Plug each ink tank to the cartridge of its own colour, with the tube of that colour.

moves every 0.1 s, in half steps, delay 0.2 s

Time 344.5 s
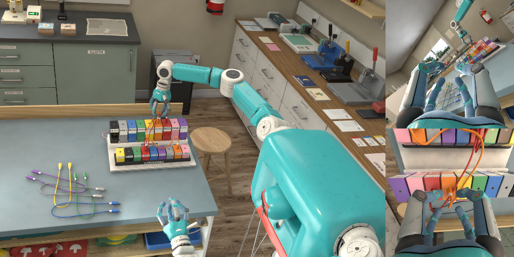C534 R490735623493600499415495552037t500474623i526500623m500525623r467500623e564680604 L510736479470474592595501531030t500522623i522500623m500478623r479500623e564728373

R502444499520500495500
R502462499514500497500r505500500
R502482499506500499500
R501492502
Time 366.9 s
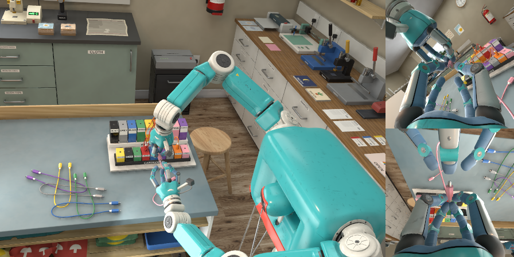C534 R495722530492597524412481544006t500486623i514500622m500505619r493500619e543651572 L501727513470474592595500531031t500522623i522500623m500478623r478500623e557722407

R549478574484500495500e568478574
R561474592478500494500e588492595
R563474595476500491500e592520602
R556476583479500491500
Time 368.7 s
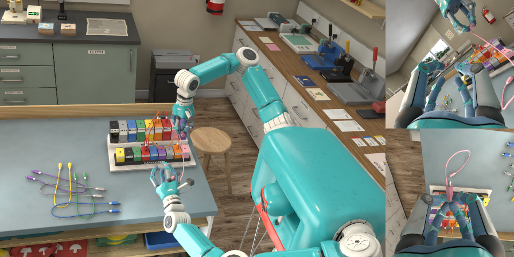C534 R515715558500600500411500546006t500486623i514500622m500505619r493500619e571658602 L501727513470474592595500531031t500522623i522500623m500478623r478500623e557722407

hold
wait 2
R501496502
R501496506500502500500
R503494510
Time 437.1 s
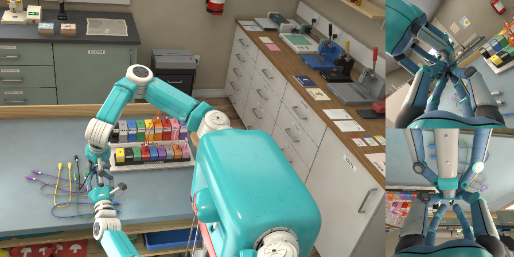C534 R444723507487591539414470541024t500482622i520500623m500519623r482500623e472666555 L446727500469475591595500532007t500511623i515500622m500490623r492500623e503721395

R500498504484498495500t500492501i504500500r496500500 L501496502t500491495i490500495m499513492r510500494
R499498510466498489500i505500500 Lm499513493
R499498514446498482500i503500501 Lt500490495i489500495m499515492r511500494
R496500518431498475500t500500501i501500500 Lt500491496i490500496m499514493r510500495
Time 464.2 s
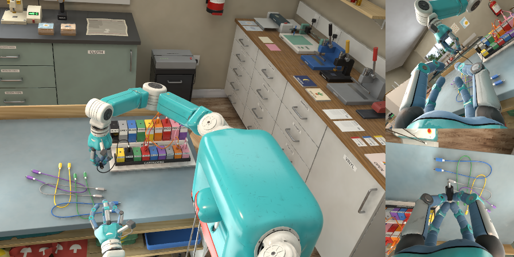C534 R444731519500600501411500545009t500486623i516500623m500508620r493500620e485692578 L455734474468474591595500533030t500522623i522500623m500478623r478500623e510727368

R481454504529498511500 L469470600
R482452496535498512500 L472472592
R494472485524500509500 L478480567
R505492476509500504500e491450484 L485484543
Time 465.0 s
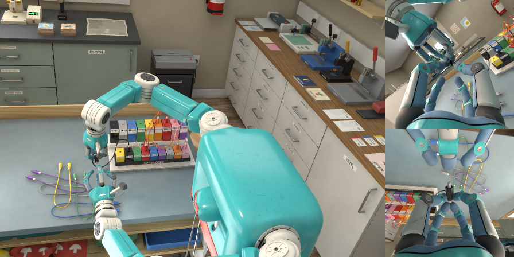C534 R441723517491596525411481542009t500486623i516500623m500508620r493500620e478679569 L447728501469474591595500532030t500522623i522500623m500478623r478500623e504721396

L503496501
hold
R504496502
L503498501
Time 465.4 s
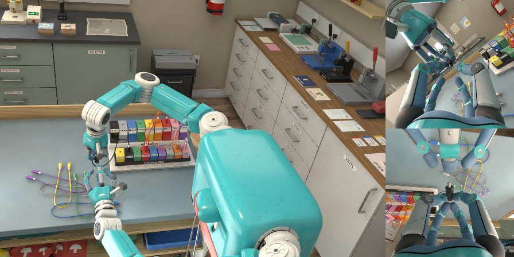C534 R441722517492597525411481542009t500486623i516500623m500508620r493500620e478679569 L446727501469474591595500532030t500522623i522500623m500478623r478500623e504721396

R505498502
hold
L503496501
hold
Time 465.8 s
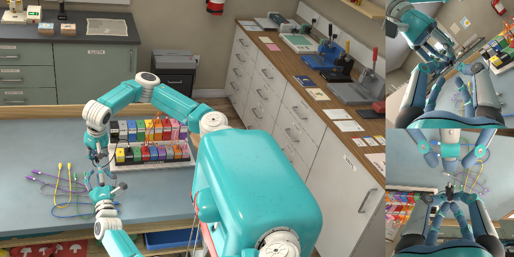C534 R441722518492597525411482542009t500486623i516500623m500508620r493500620e478679569 L446727501469474591595500532030t500522623i522500623m500478623r478500623e504721396

hold
hold
R511500480517504506500e481488471 L505496502498502501500
R521504460532508512500e464472437 L508496502
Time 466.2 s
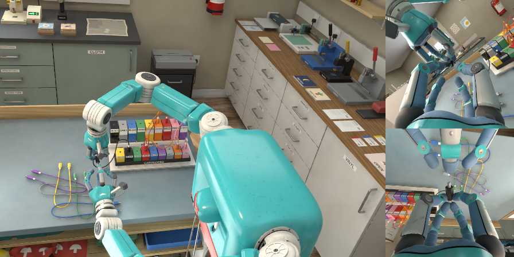C534 R441722518492597525411482542009t500486623i516500623m500508620r493500620e478679569 L447727501469474591595500532030t500522623i522500623m500478623r478500623e504721396

R520504454524504509500e470472443
R516506463e483478462 L503498498
R511506480e492484477
R508502486e496490489 L503498501t500496500i495500500m500504500r504500500
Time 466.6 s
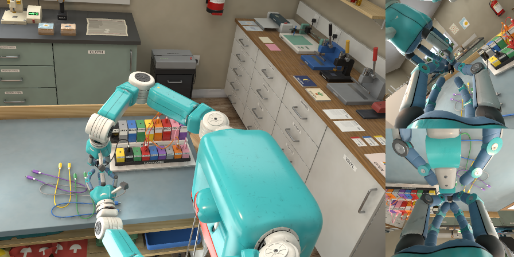C534 R444724510487591540414470541009t500486623i516500623m500508620r493500620e472673559 L447727501470474592595500532030t500522623i522500623m500478623r478500623e504720396

Rt500506498r503500499e497496490 Lt500495500m500504501r505500500
Rt500506497i491500495m500497498r504500498 Lt500495500i494500500m500503501r505500500
Rt500507496i489500494m500495497r505500497 Lt500495500i494500500m500504501r505500500
Rt500508496i488500494m500494497r506500497 Lt500495500i494500500m500505500r505500500
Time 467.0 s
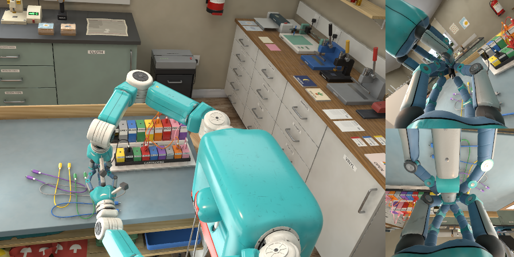C534 R445724508487591540414470541007t500488622i513500623m500508620r493500620e472672557 L447728501469475592595500532022t500517623i518500623m500482623r482500623e504721395

Rt500508496i487500493m500493496r507500496 Lt500495500i494500500m500506500r505500500
Rt500509496i486500492m500493496r508500496 Lt500495500i494500500m500506500
Rt500509495i485500491m500492495r508500495 Lt500501500i494500499m500505500r500500499
Li494500499m500505500
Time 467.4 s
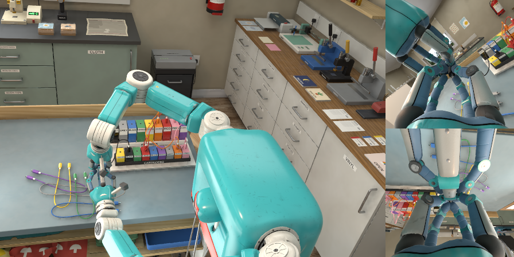C534 R445724508487591540414470541005t500488622i513500623m500507619r494500619e472672557 L447727501470474592595500531012t500512623i512500624m500487623r485500624e504721395

Li494500499m500501499
Rt500507496i487500493m500495497r506500497 Li495500500
Rt500504498i492500496m500499500r501500500 Lt500494498i494500496m500507496r508500497
Rt500503499i493500497m500501501r499500501 Lt500490495i489500492m500513493r514500493
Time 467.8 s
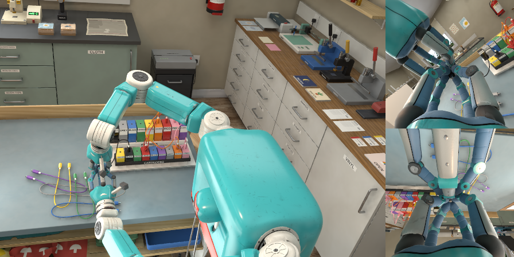C534 R445724508487591540414470541005t500489622i513500623m500507619r495500619e472672557 L447727501470474592595500531011t500514623i507500624m500490623r483500623e504720395

Lt500488493i485500488m500518490r519500490
Lt500494497i490500493m500512494r513500494
R503496501m500499499r501500499 Li490500494r513500494
Re502488499
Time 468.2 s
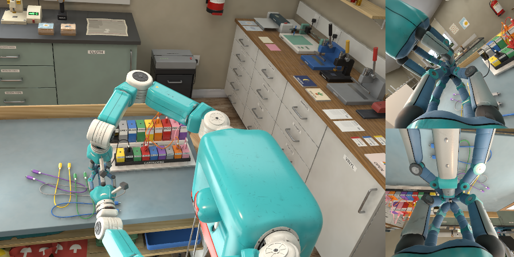C534 R446724508487591540414470541007t500488622i514500623m500509621r493500621e472672557 L447727501470474592595500531005t500510622i505500622m500492622r484500623e504720396

R502496499t500501499i496500498m500502500r498500500
Rt500496500i502500499m500507502r492500502
R503498501t500493501i506500500m500510503r488500503
Rt500493501i506500500m500509502
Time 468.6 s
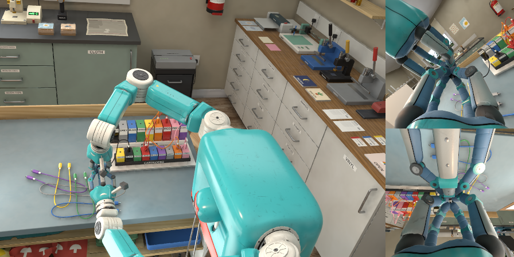C534 R446724508487591540414470541009t500488622i514500623m500510620r492500621e472670557 L447727501470474592595500531005t500510622i506500622m500492622r484500623e504720395

Rt500493501i505500501
Rr497500500
Rt500497500i501500500
R501496502497500499500t500495500i504500500m500504500r496500500
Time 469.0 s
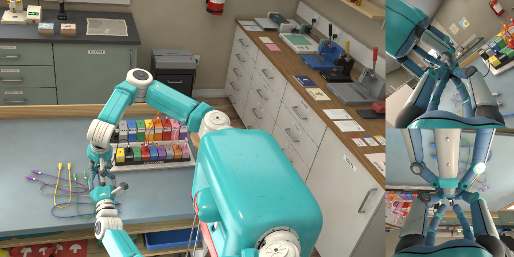C534 R446724508487591540414470541026t500480623i519500623m500519623r481500623e472670557 L447727501470474592595500531005t500510622i506500622m500492622r484500623e504720395

R500496504484500495500t500495500i503500500e515492526 Li491500495
R499496507464500488500
R499498514443498481500
R496500518429498476500t500502500
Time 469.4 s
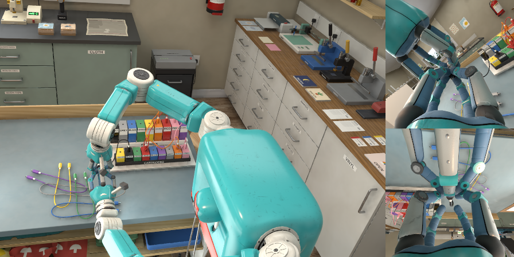C534 R445724508491596527413480544035t500475623i523500623m500523623r478500623e475670562 L447727501470474592595500531005t500510622i506500622m500492622r484500623e504720395

R495498519423498474500
R495498516422498475500
R496500514422498475500
R497502511421498474500e539534540
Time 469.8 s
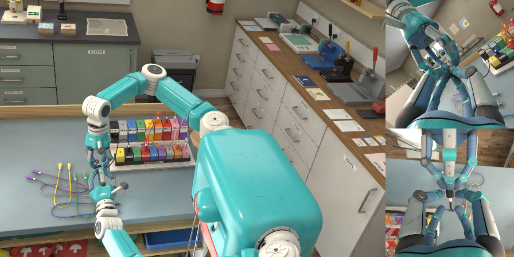C534 R445724510507598480411516544034t500476623i523500623m500523623r477500623e488675580 L447727501470474592595500531005t500510622i506500622m500492622r484500623e504720395

R500504504422498473500e523538524
R501504497423500474500 Lm501512493
R503506494424500476500e507580508 Le501502502
R505506493430500478500e505604502
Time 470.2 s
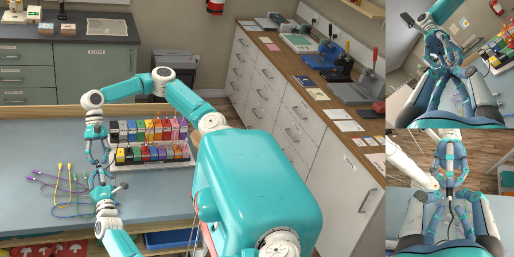C534 R444725511524567430418553522033t500476623i523500623m500523623r477500623e494683586 L447727501470475592595500531005t500510622i506500622m500492622r484500623e504721395

R506508487449500483500e503594494
R510506481469500490500t500504500i496500500m500497500r504500500e505568493
R507500484485500495500t500505500i495500500m500496500r505500500
R506500494t500505500i495500500m500496500r505500500
